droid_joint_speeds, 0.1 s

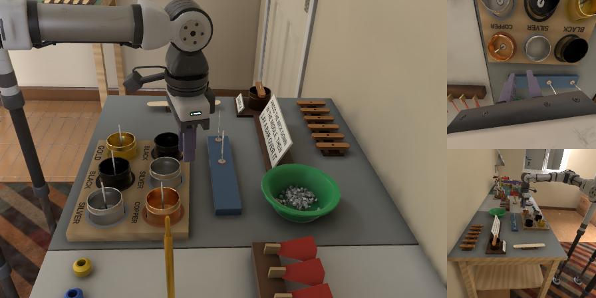R joints 90 95 -93 107 -86 86 0, 627 -291 121, -1 0 -100, -27 96 0, 22. Torso joints 660. Base. Camera 647 -869 529, 6 82 -57, 100 -5 5

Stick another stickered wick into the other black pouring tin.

[-0.51, -0.13, 0.10, -0.07, -0.09, 0.14, 0.45, 0.80, 0.000, 0.000, 0.000, 0.00]
